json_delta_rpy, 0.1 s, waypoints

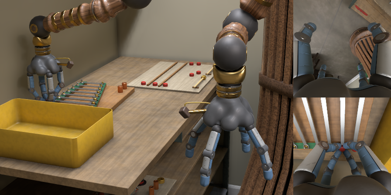R 694 -535 61, 0 0 -100, 100 1 0, 15, tips 0 -17 179, 18 -1 178, 1 18 178, -17 1 178. L 478 329 104, -1 0 -100, 44 -90 0, 195, tips 0 110 179, 110 0 179, 0 -110 179, -110 0 179. Base. Camera 1157 1236 653, -43 -85 -32, -89 46 -2

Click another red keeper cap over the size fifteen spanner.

{"right": {"position": {"x": 0.0, "y": -0.4, "z": 0.3}, "rotation": {"roll": -0.1, "pitch": -0.2, "yaw": -0.1}, "grip": 0.00, "thumb": {"thumb_x": 0.0, "thumb_y": 15.8, "thumb_z": -8.9}, "index": {"index_x": -22.4, "index_y": 0.2, "index_z": -13.2}, "middle": {"middle_x": -0.6, "middle_y": -21.2, "middle_z": -12.4}, "ring": {"ring_x": 21.4, "ring_y": -0.2, "ring_z": -13.1}}, "left": {"position": {"x": -0.8, "y": 0.0, "z": 1.0}, "rotation": {"roll": 0.0, "pitch": -0.1, "yaw": -0.5}}, "base": {"forward": 0.0, "left": 0.1, "turn_left": 0.0}}
